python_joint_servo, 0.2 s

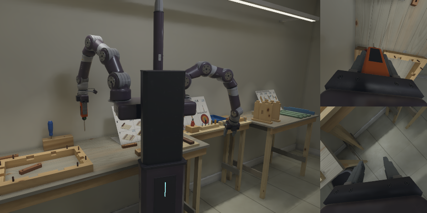R joints 93 63 29 70 69 29 38, 143 -629 897, 45 -12 -88, -26 -96 0, 55. L joints 32 30 18 105 3 24 69, 389 391 1075, 5 1 -100, -97 -24 -5, 46. Torso joints 887. Base. Camera -1165 360 1414, 93 -31 -20, -32 -95 2
right.servo_j([1.618, 1.098, 0.512, 1.219, 1.200, 0.512, 0.668])
right.gripper.move(0.055)
left.servo_j([0.562, 0.528, 0.319, 1.830, 0.050, 0.419, 1.208])
left.gripper.move(0.046)
torso.move(0.887)
base.move(0.000, 0.000, 0.000)

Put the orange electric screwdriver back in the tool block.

right.servo_j([1.620, 1.105, 0.506, 1.215, 1.193, 0.515, 0.675])
left.servo_j([0.560, 0.520, 0.320, 1.838, 0.048, 0.417, 1.210])
left.gripper.move(0.036)
base.move(0.014, 0.032, 0.001)
